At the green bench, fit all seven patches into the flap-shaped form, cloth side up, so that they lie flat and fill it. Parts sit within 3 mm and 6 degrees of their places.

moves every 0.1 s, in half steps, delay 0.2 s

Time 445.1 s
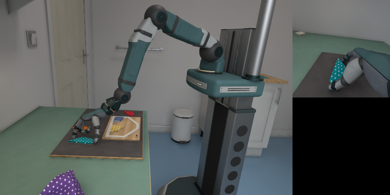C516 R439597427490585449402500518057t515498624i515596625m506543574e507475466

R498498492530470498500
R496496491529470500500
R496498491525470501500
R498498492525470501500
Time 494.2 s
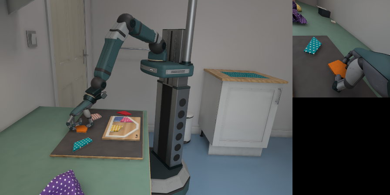C516 R427602452518593469412501452027t515518607i516576607m506543571e469479524

R499504504473526489500
R499504504474524491500
R501504504474520491500t501506499i500494499m500500499
R501502504476518493500
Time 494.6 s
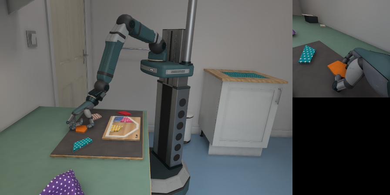C516 R427601452518584449405501468027t516518607i516576607m506543571e468481524

R501496504485512495500t501507498i501493498m500500498
R498488502493506497500
R500480500t501508498i501492498m500500498
R504476501
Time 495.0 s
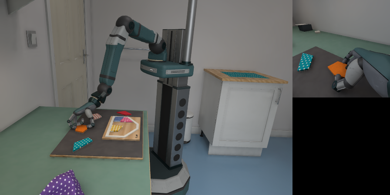C516 R427600452516577438403501476027t517518607i516576607m506544569e468481524

R524472505500498500500t500509498i501491498
R550470512500494500500i502490497m500501499
R589468522498490500500t500510498i502489497
R616468528498486498500
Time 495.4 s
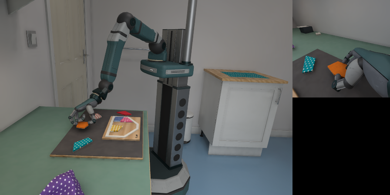C516 R432595453517577438403501475027t517518607i516576608m506544567e470475525

R631476531498484498500t500512497i501488496m500500499
R636488532498482498500
R638502532498480498500
R635512530498478498500t500514496i502487495m500500498
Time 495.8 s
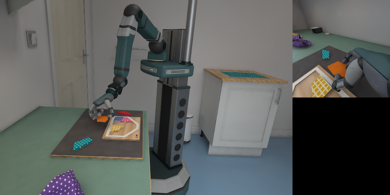C516 R457589460524576439407501464027t517518607i516576608m506544566e480466524

R611520523500482498500
R581524517500486498500t500515496i502486495
R551518510500490498500
R527508502t501516495i503485494m500501499
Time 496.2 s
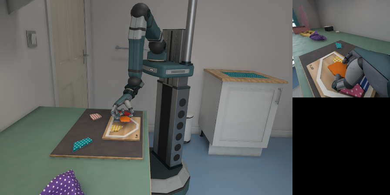C516 R479593466532575442412501453027t517518607i516576608m507544564e489467519

hold
hold
hold
hold
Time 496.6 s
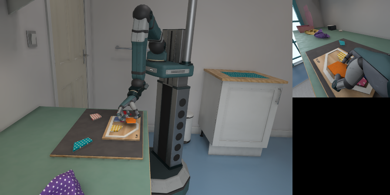C516 R483594467534575443413502451027t517518607i517576608m506545563e491468518

hold
R500504500498500500500
R498508498498502498500
R498510498
R498510500
R500512500
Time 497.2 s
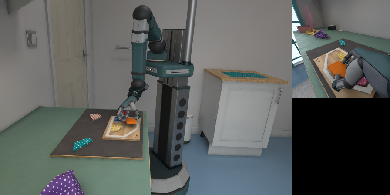C516 R483595466534574442413502452027t517518607i517576608m506545563e490470517

R500514500
R500512500
R500510502500500500500
R502510502
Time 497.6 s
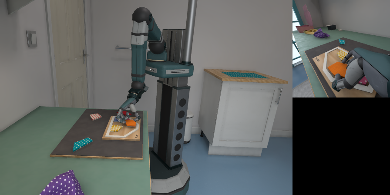C516 R482597466533574442413501452027t517518608i517576608m506545563e490472516

hold
hold
R511508502497502495500
R515508501492502493500t499512496i501488496
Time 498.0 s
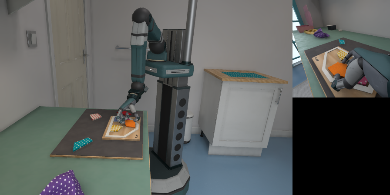C516 R482597466533575442413500451027t518518608i517576608m506545563e490472516

Rt500504499i501496499
Rt500499501i500501500
Rt500497501i500502499
Rt500497501
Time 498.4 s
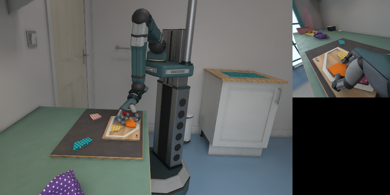C516 R483597466533572439412500452028t517518608i516576608m506546564e490473516

Ri500501500
Rm500499499
R506508501503500495500
R506506501507500494500
R506502501t500501500m500499498
